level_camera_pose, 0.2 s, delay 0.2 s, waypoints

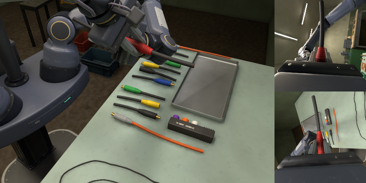R 1 289 485, 45 81 38, -47 58 -66, 21. L -90 263 495, -73 -49 -48, -30 86 -41, 21. Camera 640, 0 66 75, 100 -1 0
R500572371545581538453558434021 L478566374427451452470586459021

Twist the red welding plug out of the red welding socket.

R500573373546579542454561435000 L477565373428445457466581453000
